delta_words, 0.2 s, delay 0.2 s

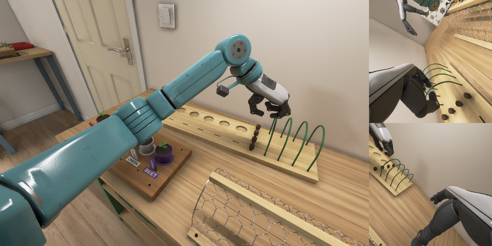R 446 179 102, 0 100 0, 46 0 89, 96, tips 15 -12 123, 21 106 124, 4 106 125. L 245 269 384, 24 95 22, -88 11 46, 6, tips 17 -32 106, 18 -62 108, 6 -44 74. Base. Head 27 37. Camera 418, 0 61 79, 100 0 0

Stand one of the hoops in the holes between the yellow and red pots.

R right 0 tipaway 0 L right 44 up 4 near 2 tipaway 2 cw 5 tipright 1 open 1i500500500m500500499 E499500
